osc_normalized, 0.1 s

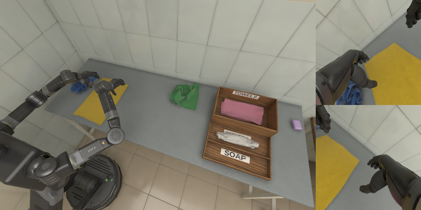R 650 -193 152, 13 3 -99, 99 7 13, 76, tips 14 2 124, 21 92 126, 4 92 125, -13 93 122, -28 94 108. L 652 18 151, 13 -4 -99, -99 10 -13, 76, tips 15 -1 124, 21 -92 125, 4 -92 125, -13 -93 122, -27 -91 108. Base. Camera 131 -790 1010, 47 26 -84, 37 -93 -7

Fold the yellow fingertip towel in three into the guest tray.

[-0.084, 0.039, -0.011, 0.000, 0.030, 0.000, -0.59, 0.006, -0.011, 0.000, 0.000, 0.000, 0.000, 0.000, 0.000, 0.000, 0.000, 0.000, 0.000, 0.000, 0.000, 0.000, -0.085, 0.045, -0.010, 0.000, 0.030, 0.000, -0.59, 0.000, 0.000, 0.000, 0.000, 0.000, 0.000, 0.000, 0.000, 0.000, 0.000, 0.000, 0.000, 0.002, -0.007, -0.002, 0.000, 0.000, 0.000]
